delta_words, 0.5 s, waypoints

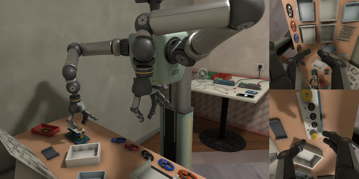R -353 529 1028, 0 100 0, 76 0 65, 48, tips 0 -32 145, 23 31 146, 0 34 147, -23 100 131. L 23 300 625, -1 100 -1, -79 -1 -61, 18, tips 0 18 145, 23 -103 129, 0 -17 147, -23 -103 129. Base. Camera 645, -2 30 95, 100 5 0

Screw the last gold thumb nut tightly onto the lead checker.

R right 24 up 78 away 24 tipaway 0 close 3t500500500i500500500m500496500r500503497 L right 0 tipaway 0 open 1t500500500i500500500m500499500r500500500 B500500500
